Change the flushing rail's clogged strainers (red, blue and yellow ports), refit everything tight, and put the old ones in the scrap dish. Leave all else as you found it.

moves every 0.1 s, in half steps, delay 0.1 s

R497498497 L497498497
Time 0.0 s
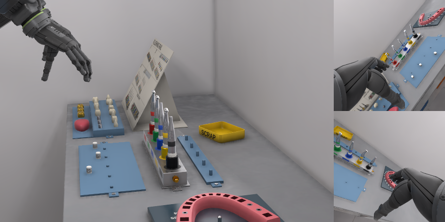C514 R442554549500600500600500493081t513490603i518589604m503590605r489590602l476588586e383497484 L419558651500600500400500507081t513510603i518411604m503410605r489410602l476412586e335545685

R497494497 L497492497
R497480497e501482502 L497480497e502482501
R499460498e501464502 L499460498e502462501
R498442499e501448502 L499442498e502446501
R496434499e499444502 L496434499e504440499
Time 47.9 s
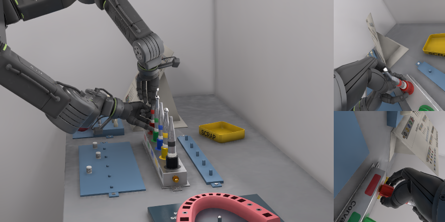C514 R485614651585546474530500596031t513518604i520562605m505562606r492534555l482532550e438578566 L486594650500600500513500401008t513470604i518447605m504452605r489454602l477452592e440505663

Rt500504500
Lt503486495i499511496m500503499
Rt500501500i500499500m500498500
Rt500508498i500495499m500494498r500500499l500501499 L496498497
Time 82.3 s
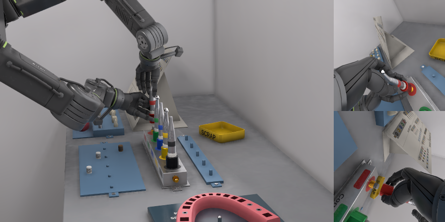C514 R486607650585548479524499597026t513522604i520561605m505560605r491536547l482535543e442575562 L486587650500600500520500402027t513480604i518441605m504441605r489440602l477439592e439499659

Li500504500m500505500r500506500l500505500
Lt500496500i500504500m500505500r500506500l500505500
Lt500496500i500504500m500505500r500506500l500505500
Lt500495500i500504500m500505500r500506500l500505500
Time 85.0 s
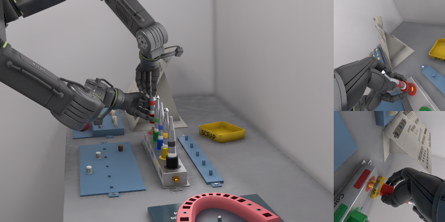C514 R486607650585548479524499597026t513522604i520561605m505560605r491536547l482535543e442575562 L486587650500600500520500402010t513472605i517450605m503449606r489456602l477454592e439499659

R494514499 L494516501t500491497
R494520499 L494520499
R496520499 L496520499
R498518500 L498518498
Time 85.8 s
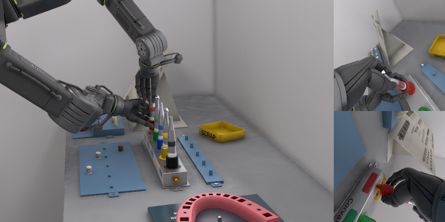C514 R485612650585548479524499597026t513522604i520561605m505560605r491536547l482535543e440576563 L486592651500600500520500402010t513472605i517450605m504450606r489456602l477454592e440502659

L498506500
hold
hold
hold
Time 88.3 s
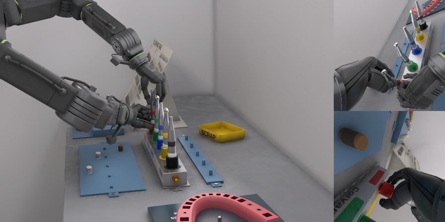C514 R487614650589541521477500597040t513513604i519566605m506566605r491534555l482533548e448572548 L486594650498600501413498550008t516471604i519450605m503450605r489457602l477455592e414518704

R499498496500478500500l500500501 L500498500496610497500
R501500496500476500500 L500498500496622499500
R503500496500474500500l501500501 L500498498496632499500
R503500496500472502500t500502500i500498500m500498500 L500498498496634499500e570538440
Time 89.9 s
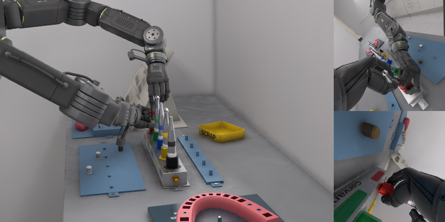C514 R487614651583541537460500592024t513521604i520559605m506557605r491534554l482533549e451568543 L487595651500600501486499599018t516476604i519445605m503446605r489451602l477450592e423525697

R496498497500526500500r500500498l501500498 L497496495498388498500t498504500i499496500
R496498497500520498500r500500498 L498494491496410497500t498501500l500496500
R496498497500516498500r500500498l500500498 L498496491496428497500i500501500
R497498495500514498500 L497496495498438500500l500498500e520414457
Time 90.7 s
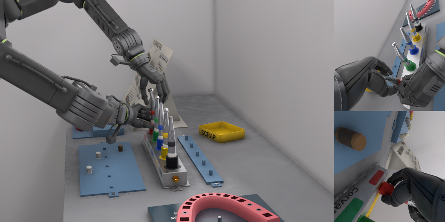C514 R487614650590541517481500598024t513522604i520559606m505557606r492534549l482533544e448572548 L486595650498600501410498544029t513482604i518440605m503440605r489439602l477438592e418506697

R496498497500524500500 L504494499501392494500e516546499
R496498497500526500500 L502494498501378496500
R496498497500530500500 L503494496501368496500e558522452
R498498500500532500500 L501496496500366498500e569516433
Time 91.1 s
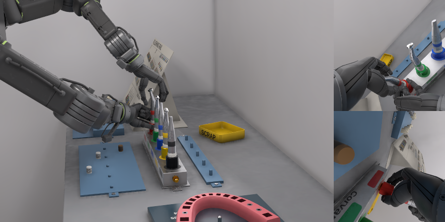C514 R487614650591541505494500600024t513522604i520559605m505557606r492535548l482534544e446574552 L486595651499600500401499486029t513482604i518440605m503440605r489439602l477438592e419513699

R496498499500532500500 L497498495502364498500e578486407
R496498499500530498500 L497500495502364500500t500496500i500503500m500504500r500504500l500504500e581458379
R496498499500530498500 L497498495504364501500t500495500i500504500m500505500r500505500l500505500e577442360
R498498498500530500500 L499496496504368501500i500504500m500505500r500505500l500505500e563442355
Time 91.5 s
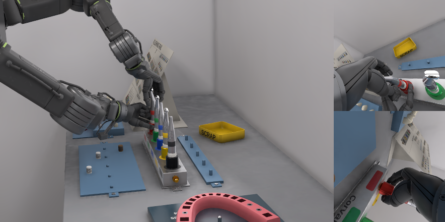C514 R487614650591541489512500599023t513522604i520559605m505557606r492535548l482534544e443576558 L486595650499600499438499422026t513480604i518441605m503441605r489441602l476439592e430513686

R498498498500528500500t503519493r500501499l500501499 L498494498502376500500t500496500i500504500m500505500r500505500l500505500e549470379
R498498498498524500500 L499492496502392498500t500497500i500504500m500505500r500505500l500506500e534488405
R496498499498520500500 L499494496500416500500t500497500i500504500m500505500r500505500l500506500e523498429
Rt502512497i499491498m500492497 L499496496500446500500t500501500i500504500m500505500r500506500l501506500
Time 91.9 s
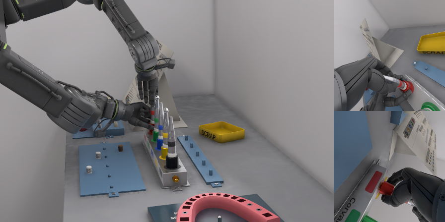C514 R487614650588541476527500596023t513523604i520559605m505557606r492535547l482535543e439577564 L486595651500600500501500400016t513476604i518446605m503448605r489447602l476446592e439506666

R496500497500504500500t500503500i500498500m500498500 L499498496500482500500i500505500m500505500r500506500l501506500e507496471
R496500497500496498500t500499500i500501500m500501500 L498498498500518500500i500505500m500505500r500506500l500506500
R497500495500488498500t500499500i500501500m500502500 L498498498500554500500t500499500i500501500m500501500l500503500
R497498495500482500500t500499500i500502500 L498498498500582500500t501490497i500504498m500502498e483482536
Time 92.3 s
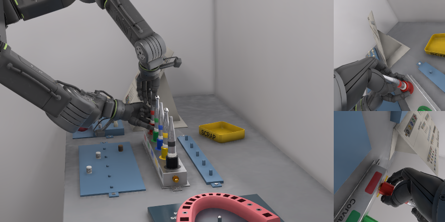C514 R487614650587541473529500596027t513521604i520561606m505559606r492536547l482535543e438577566 L487594650500600500510500401013t513477604i518450606m503452606r489454602l477454592e440504661

R499498494500476500500t500498500i500502500m500502500 L498500498500608500500t501483495i499508497m500504498
R499498496500472500500t500493500i500506500m500507499r500499502l500500501 L499500496500622500500t502480493i499510496m501505497e463496589
R499498496500470500500t500493500i500507499m500508499r500499503l500498504 L496500497500632500500e451526623
R498498498500468500500i500505499m500505499r500498504l500499503 L497500495500634500500t500481493i500511496m501506497r500501500l500501500e436558649
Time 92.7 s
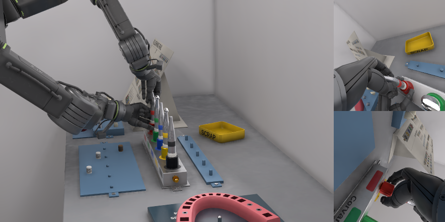C514 R487614650590541485516500599035t513517604i520565606m505563606r492535548l481535543e441577561 L487595650499600500453500412008t514472604i517450605m503453605r489455602l477454592e436501668

R498500498500468500500i500499500m500501500r500499505l501499504 L496500497498636500500t499483494e421582654
R499500496502470500500l500500503 L498498498498634498500e411594642
R499498492502470500500r500500503 L498498500498634498500m500508497e409580618
R499498492502470500500 L498498500498632498500e421558585
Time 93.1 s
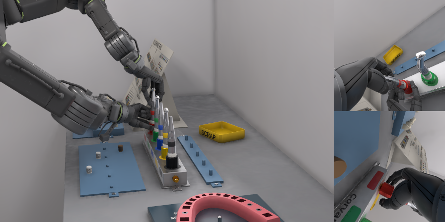C514 R487614650591541501499500600041t513513604i520566606m505566605r492534553l482534548e444576555 L486595650499600500405499468008t514472604i519450605m503452605r489456602l477455592e425511692

R499498492500472500500r500500502l501499502 L496500499500628498500e439536558
R499498494500474500500 L496500499498620498500e464514530
R499498496500474500500 L498498500498612498500e481514517
R499498496500476500500 L500498500498602498500e490542512
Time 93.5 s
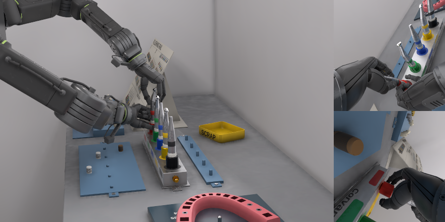C514 R487614650590541515483500599040t513513604i520566606m505566605r492534555l482533550e447573549 L486595650499600501408498538008t514471604i519450605m502452605r489456602l477455592e415518703

R499498496500476500500 L500498500498600498500
R501498496500476500500 L500498500496608499500
R500498498500472500500 L498498498496622501500
R501498496500470500500 L498498498496632501500
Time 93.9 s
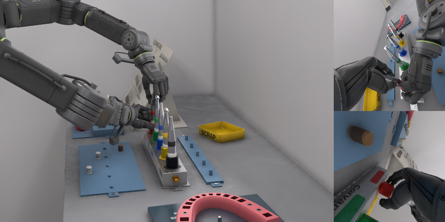C514 R487614650587541528470500595040t513513604i520566606m505566605r492534555l482533550e449570546 L486595651500600502444498583007t514471604i519449605m503453605r489456602l477455592e414525705

R501498496500470500500t500503500i500496500m500497500 L499498496496634501500e570542438
R499498496502472500500t500505500i500494500m500495500 L497498495496626501500
R499500496502476500500i500494500m500495500 L497498495498612502500t498484494i498513495e578502421
R501498496500480500500t500504500i500494500m500495500 L497498495498588500500e568490429
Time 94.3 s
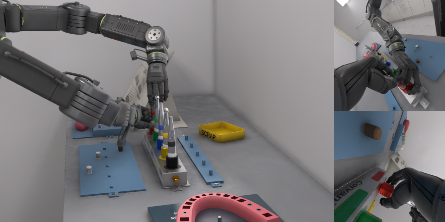C514 R487614650581541542454500589034t513516604i520562606m505563606r492534555l482533550e451568543 L487595650500600500513500599007t514471604i519449605m502453605r489456602l477455592e422533697

R499498496500486500500t500504500i500499500m500494500 L496498497500564500500e554466439
Rt500504500m500495500 L496496497500538500500
Rt500504500
R496498497t500499500i499497499m500498499
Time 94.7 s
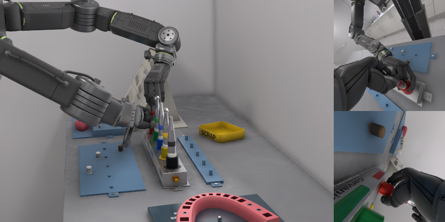C514 R487614650578541548448500585027t513520605i520561606m505558606r492534555l482533550e452567542 L487595650500600499546501589007t514471604i518449605m502454605r489456602l477455592e431530688

Rt500507499i499493499m500494498r500500499l500500499
Rt501515496i499489498m500490496r500500498l500500498 Lt497484494
Rt502521493i499487497m500488495r500500497
Rl501500498
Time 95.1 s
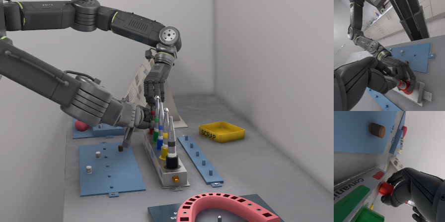C514 R487614651578541548448500585024t513521604i520559606m505557606r492533554l482533549e452567542 L487595650500600499547501588007t514471604i518449605m502454605r489456602l477455592e432529687

Rt502520493i499487496m499488495r500500498l501500498
Rr500500498 L497496495
Rr500500498l500500498
hold
Ri498488497m500489496r500500498l500500498 Lt496484494
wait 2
R495498495500502500500r500501498l500501499 L497496495500488500500t498492497i500507498m501503498
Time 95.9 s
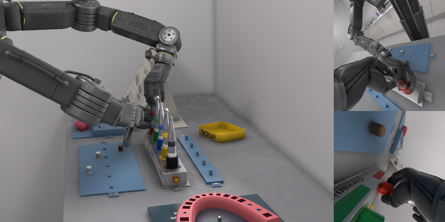C514 R487614651578541548448500585023t513522604i520558606m505556606r492533550l482533545e452567542 L487595650500600499547501588007t514472604i518449605m502454605r489456602l477455592e432529687

R495498495500506500500 L496496497500472500500t501500500i500500501m500500501
R494498497500512500500 L496496497502446500500t500501500i500499500m500499500r500499500l500499500e473486536
R494498497500518500500 L496498497502422500500t500501500i499498500m500498500r500498500l500498500
R494498497500522500500t502520494r499501499l500501499 L496498497502398500500t500501499i500498499m500498499r500497500l500497500e444472559
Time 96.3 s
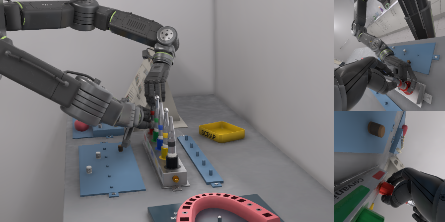C514 R487614651579541546450500587023t513522604i520559606m505557606r492534548l482534544e452567542 L487594650500600500536500593010t514473604i518449606m502453606r489456602l477455592e429528690

R494498497500526500500 L496498497500380500500t500502500i500497500m500497500r500496500l500496500
R494498497500530500500 L496498497500372498500t500508500i500492500m500489500r500489500l500488500
R494498497500530500500e492512521 L496496497498372498500m500489500r500486500e448452539
R494498497500526500500 L497496495498390498500t499505501i500495500m501492500
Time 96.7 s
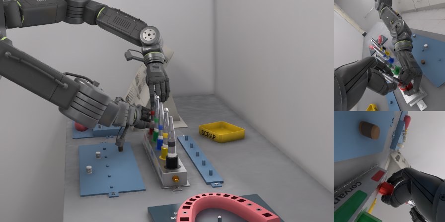C514 R487614651584541535462500593023t513522604i520559606m505556606r491535547l482535543e451569544 L487595651499600502475498597017t514476604i518444606m502448606r489451602l477449592e420523700

R494498497500520500500 L497496493496412497500l500494500
R494498497500516500500 L497496493496430497500t499500500m501499500e514416468
R494498497500514498500 L497496495498438500500e522418457
R494498497500516498500 L493496495500438502500e513454474
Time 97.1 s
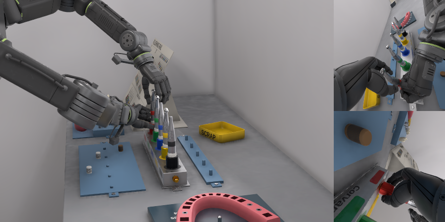C514 R487614650588541524474500597023t512522604i520559606m505556606r491535547l482535543e450571547 L487595650500600501428499569029t513481605i518440606m503440605r489440602l477439592e417511700

R494498497500518500500 L493498495500428502500
R496498497500520500500 L497498495500418498500
R496498497500522500500 L502496498501402496500
R496498499500526500500 L504494499501386494500e524544492
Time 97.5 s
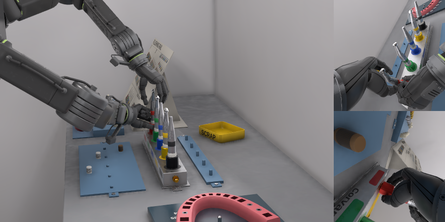C514 R487614650590541516483500599023t513522604i520559606m505557606r491535547l482535543e448572549 L485595650498600501407498538029t513481604i518440606m504440605r489440602l477438592e417508699

R496498497500528500500 L502494498501374496500
R496498497500530500500 L501494496501368496500e561518446
R496498499500532500500 L499496496500366498500e570508429
R496498499498532500500 L497500495502364500500e579480401
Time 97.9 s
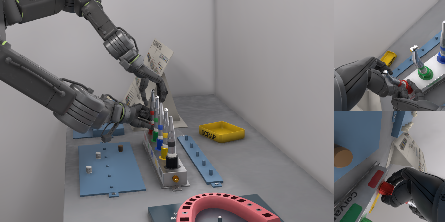C514 R487614650591541503497500600023t513522604i520559606m505556606r491535547l482535543e445574553 L486594650499600500404499473029t513481604i518440606m504440605r489440602l477438592e422514696

R496498499498532498500 L497498495502364500500t500495500i500507500m500505500r500506500l500504500e580456376
R496498499498532498500 L496498497504364501500e575442357
R496498499500530500500 L498494498504368501500i500507500m500505500r500506500l500504500e560448359
R496498499500528500500 L500494498502378500500t500496500i500507499m500505499r500506500l500505500e548476381
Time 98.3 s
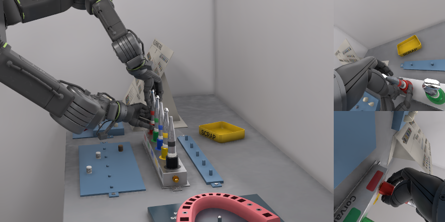C514 R487614650590541487515500599023t513522604i520559606m505556606r491535547l482535543e442576560 L486595650499600499449499414022t513478604i518444606m504443605r489444602l477441592e434509679

R496498497500524500500 L501494496502396498500t500497500i500507500m500505500r500506500l500506500e533492406
R496498497500518500500 L499494496500420500500t500497500i500506500m500505500r500506500l500506500e523500431
R496498497500512500500t501511497i499493498m500494497r500501500 L499496494500454500500t500501500i499500500m500504500r500506500l500507500
R496498497500504500500t500501500i500499500m500499500r500501500 L497498495500490500500m500505500r500506500l500506500
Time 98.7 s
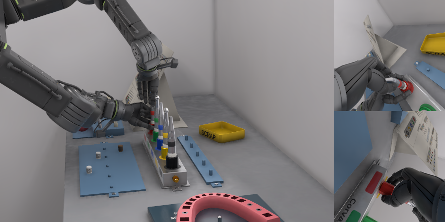C514 R487614650587541474528500596023t513522604i520559606m505556606r491535547l482535543e439577566 L487595650500600500508500400013t512475604i518450606m504449605r489451602l476447592e440505663

R497498495500496500500t500499500i500501500m500501500r500499500 L497498495502526500500m500505500r500506500l501507499e497486493
R497498495500488500500t500499500i500501500m500501500r500499500 L496498497500560500500t501493498i500508498m500501499r500503500
R497498493500480500500t500498500i500502500m500502500 L496498497500588500500t501485496i500512497m500502498e481478539
R497498493500474500500t500498500i500502500m500502500 L498500498500610500500t502479493i499515495m500504497l500501500
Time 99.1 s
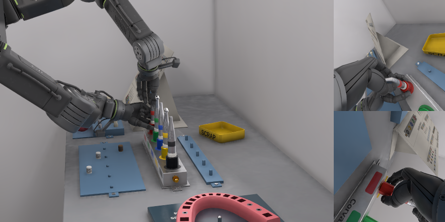C514 R487614650588541475528500596027t512521604i520561606m505558606r492535547l482535543e439577565 L486594650500600500503500400012t513475604i517449606m503452606r489457603l477455592e440503661

R497498495500470498500t500492500i500507500m500508499r500500502l500499502 L497500495500624500500e462504599
R497498495500470498500t500493500i500507499m500508499r500499503l500499504 L497500495500632500500t501481493i499515494m500505498r500501499l500501500e447534633
R498498498500470500500i500504499m500505499r500501504 L497500495498634500500e433566654
R498500498500470500500i500499500m500501500r500500505 L496500497498636500500i500517494e419586654
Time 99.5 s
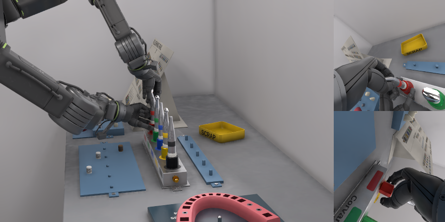C514 R487614650591541488513500599039t512515604i520567606m505565605r492534549l482534545e442576559 L486594650499600500442500419008t514472604i517450606m503452605r489457602l477456591e434502674

R499500496500470500500l500500501 L496500497498636498500e410592638
R499498492500470500500r500499504l500500501 L496498497500636498500e410578612
R499498492502470500500r500500502l500500501 L498500500500632498500e424554580
R499498494502470500500l500500501 L498500500500626498500i496513494m501507497e446532549
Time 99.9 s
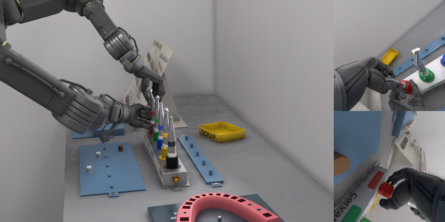C514 R487614650591541503496500600041t512513604i520566606m505566605r492534554l481534547e445575553 L486594650499600500402499481006t513471604i521453606m502451605r489458602l477457591e421515697

R501498494500472500500l500500501 L498500500498618500500e469510525
R499498496500476500500l501499502 L500498500498608498500e483518515
R499498496500476500500 L500498500496600497500e490544512
R499498496500478500500 L502498500496600497500
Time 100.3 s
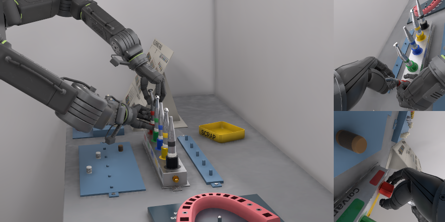C514 R487614650590541518480500598041t512513604i520566606m505566605r492534555l482533549e448572548 L486595650499600502412498548007t513471604i519452606m502451605r489458602l477457591e414518704

R501498496500474500500 L500498500496612499500
R501498496500472500500 L500498500496624501500
R501500496500470500500 L500498498496632501500
R501500496500470500500t500504500i500495500m500496500 L501498496496632501500e571538436
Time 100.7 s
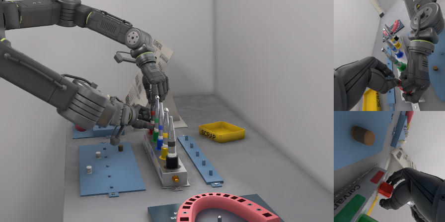C514 R487614650586541530467500594041t512513604i520566606m505566605r492534555l482533550e450570545 L486595650500600502455498589007t515471604i519451606m502452605r489458602l477457591e415529704

R501500496502472500500t500505500i500494500m500495500 L499498496496624501500t498484493i498516493
R501498496502476500500i500494500m500495500 L499498496498608502500e578498421
R501498496500482500500t500504500i500494500m500495500 L499498494498584502500e564484428
R498498498500488500500t500504500i500498500m500495500 L499496496500554500500t498489496i498510496m501504498e549466446
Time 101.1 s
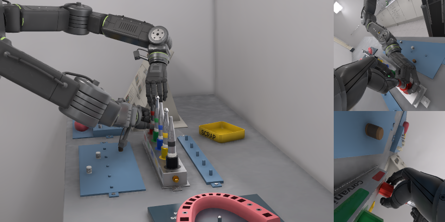C514 R487614650580540544452500588033t512517604i520561606m505562605r492534555l482533550e452568542 L486595650501600500523500597006t515471604i519452606m502452605r489458602l477457591e426534694

R496498497500496500500t500504500m500495500 L499496496500518500500t500497500i499502500m500501500
R496498497500504500500t500504500m500494500 L498498498500482500500t501500500i500499500m500499500r500499500l500499500
R496498497500512500500t500502499i499495499m500498499 L499498496500446500500t500501500i500498500m500498500r500498500l500498500e476486532
R498498500500518500500t501509498i499491498m500495498r500500499l500500499 L498498498500418502500t500501500m500497500r500497500l500497500
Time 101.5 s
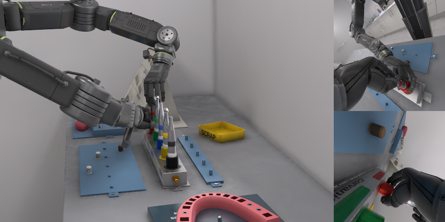C514 R487614651579541547449500586027t512520605i520560606m505558606r492534555l482533550e452567542 L486595650501600500541500591009t516472604i519450606m502452605r489458602l477457591e430529689

R496498499500524500500t502517495i498487497m500491496r500500497l500500498e494506511 L498498498500392500500t500502500i500498500m500497500r500497500l500497500e442470561
R496498497500528500500t502520494i498487497m500490496l501500498 L496498497500378500500t499506500i500492499m500492500r500492500l500493500
R496498497500530500500t502520494i498487497m500490496l501500498 L496498497498370500500t498509500i500489498m500490500r500487500l500485500
R496498497500530500500r500500498l501501498 L496496497498374500500t498507500i499491498m501492500e453448534
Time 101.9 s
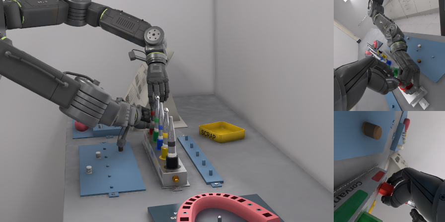C514 R487614651583541537459500591024t512521604i520558606m505556605r492534553l482533548e451568544 L487595650500600501490499599015t515475604i519446606m502448605r489454602l477452591e422525698

R496498497500524500500i499486496r500500498l500500498 L497496495496394497500t498503500i499497500r500490501
R496498497500520500500r500500498l500500498 L498494491496418497500l500496500
R497498495500516500500 L498496491498432498500e517416464
R497498495500514500500m499490496r500500498l500500498 L497496493498440500500e524422456
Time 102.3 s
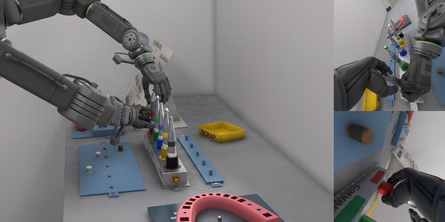C514 R487614651588541525472500596023t512522604i520558606m506556605r492534551l482533546e450570546 L487595651500600501433499574030t513482604i518439605m503440605r489441602l477439591e416515702

R495498495500516500500 L495498495500436502500e510462479
R494498497500518500500 L495498495500426502500
R494498497500520500500r500501498l500501499 L496498497500414500500
R496498499500522500500 L502494500501398496500
